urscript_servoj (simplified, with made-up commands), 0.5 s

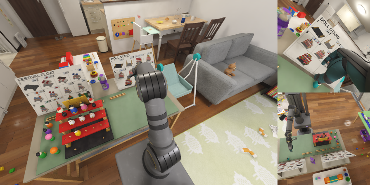R joints -2 26 -21 97 46 15 -44, 603 -116 199, 16 -3 -99, 97 -16 17, 20, tips 12 17 105, 13 62 105, 5 36 62. Torso joints 508. Base. Camera 11 125 729, 60 -28 -74, -42 -91 0
servoj([-0.0372, 0.4519, -0.3583, 1.7006, 0.8049, 0.2695, -0.7654])
rq_move(193)
set_thumb([0.012, 0.017, 0.105])
set_index([0.013, 0.062, 0.105])
set_middle([0.005, 0.036, 0.062])
set_torso([0.508])
set_base([0.000, 0.000, 0.0000])

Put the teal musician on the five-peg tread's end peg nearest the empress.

servoj([0.4832, 0.8712, 0.0053, 1.2490, 1.0231, 0.4271, -1.3213])
